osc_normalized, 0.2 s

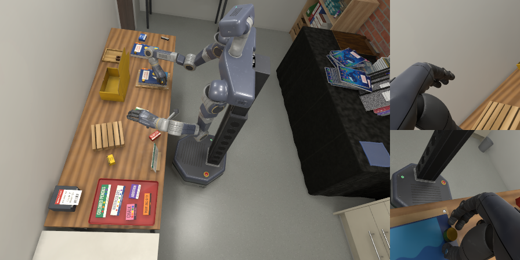R 456 -255 56, -1 0 -100, -79 61 1, 29, tips 15 25 124, 24 69 125, 6 69 125, -10 40 66, -21 39 60. L 439 298 329, 56 -14 -82, -80 20 -57, 96, tips 15 12 123, 21 -106 124, 4 -106 125, -13 -107 122, -28 -104 102. Base. Camera 182 912 1322, -4 -53 -85, -98 -16 14

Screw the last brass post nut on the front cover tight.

[-0.001, 0.000, -0.005, -0.003, 0.003, 0.143, 0.38, 0.000, 0.000, 0.000, 0.000, 0.000, 0.000, 0.000, 0.000, 0.000, 0.000, 0.000, 0.000, 0.000, 0.000, 0.000, 0.000, 0.000, 0.000, 0.000, 0.000, 0.000, -1.00, 0.000, 0.000, 0.000, 0.000, 0.000, 0.000, 0.000, 0.000, 0.000, 0.000, 0.000, 0.000, 0.000, 0.000, 0.000, 0.000, 0.000, 0.000]
